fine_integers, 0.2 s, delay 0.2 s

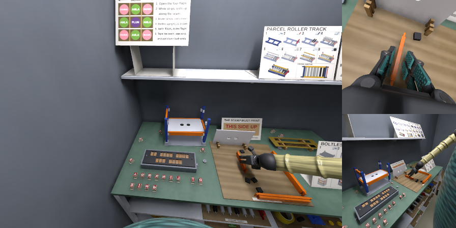R 655 -462 75, 58 2 -82, 2 -100 0, 29. Base. Camera 138 8 806, 81 8 -58, 10 -100 0
65508,-46175,7495,-29858,-322,-9461,2867,0,0,0

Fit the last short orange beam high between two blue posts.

65520,-46126,5426,-29856,-322,-9461,2867,-1,0,-2
